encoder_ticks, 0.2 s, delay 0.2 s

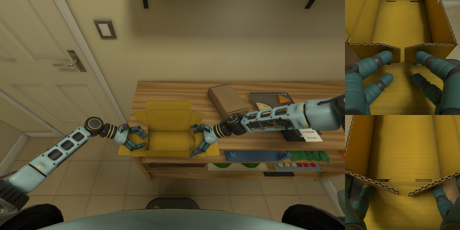R joints 91 42 -140 99 -10 21 158, 404 -96 890, -1 70 -71, 100 1 0, 112, tips 18 -72 127, 19 76 126, -19 55 133, -19 -55 134. L joints 12 48 -35 92 104 -62 3, 405 145 896, 0 -82 -57, -100 0 0, 29, tips 18 24 130, 19 -21 129, -19 -22 130, -19 22 129. Torso joints 811. Base. Head 0 54. Camera 123 2 1501, 58 0 -81, 0 -100 0
3078,2531,451,3171,1939,2284,3844,112,18,-72,127,19,76,126,-19,55,133,-19,-55,134,2181,2590,1649,3091,3229,1339,2081,29,18,24,130,19,-21,129,-19,-22,130,-19,22,129,811,0,0,2048,2049,2667

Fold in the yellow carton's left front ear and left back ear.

3062,2520,458,3157,1939,2285,3838,112,18,-62,131,19,56,133,-19,54,134,-19,-53,134,2196,2554,1619,3111,3182,1368,2133,61,18,41,131,19,-42,131,-19,-38,131,-19,39,131,810,0,0,2048,2049,2666
